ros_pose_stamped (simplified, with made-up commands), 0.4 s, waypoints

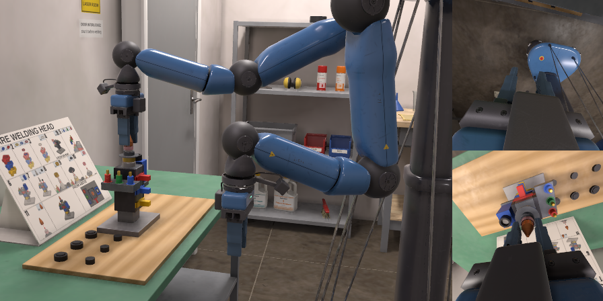R 659 37 1115, 0 0 -100, 13 99 0, 29. L 291 325 969, 0 0 -100, 0 -100 0, 37. Base. Camera 75 1351 1395, 23 -95 -21, -97 -24 3
right_pose: {position: {x: 0.6587, y: 0.0370, z: 1.1153}, orientation: {x: -0.065, y: -0.998, z: 0.002, w: 0.001}}
right_gripper: {position: 0.0286}
left_pose: {position: {x: 0.2911, y: 0.3249, z: 0.9688}, orientation: {x: 1.000, y: 0.002, z: 0.000, w: 0.001}}
left_gripper: {position: 0.0374}
base: {forward: 0.0000, left: 0.0000, turn_left: 0.000}

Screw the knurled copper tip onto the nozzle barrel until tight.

right_pose: {position: {x: 0.6579, y: 0.0370, z: 1.1156}, orientation: {x: -0.064, y: -0.998, z: 0.002, w: 0.000}}
right_gripper: {position: 0.0000}
left_pose: {position: {x: 0.2913, y: 0.3250, z: 0.9687}, orientation: {x: 1.000, y: 0.002, z: 0.000, w: 0.001}}
base: {forward: -0.0001, left: 0.0000, turn_left: 0.000}
